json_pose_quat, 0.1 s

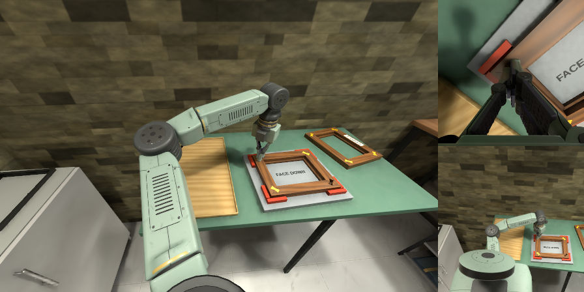R 681 -269 58, 1 0 -100, -73 -68 0, 0. Base. Camera 237 -15 491, 77 -15 -62, -19 -98 0
{"arm": {"position": [0.681, -0.269, 0.058], "rotation": [0.001, -0.916, 0.401, -0.003], "gripper": 0.000}, "base": [0.000, 0.000, 0.000]}

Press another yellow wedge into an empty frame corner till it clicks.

{"arm": {"position": [0.678, -0.260, 0.065], "rotation": [0.001, -0.915, 0.403, -0.002], "gripper": 0.020}}
